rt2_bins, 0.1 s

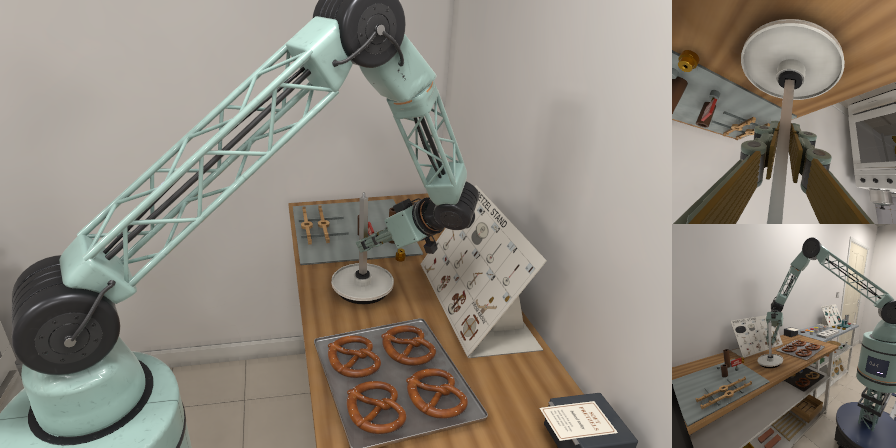R 540 -576 160, 64 47 -61, -59 81 0, 15. Base. Camera -647 -336 862, 88 -11 -47, -14 -99 -2

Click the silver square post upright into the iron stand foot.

0 128 128 126 128 128 128 255 128 128 128
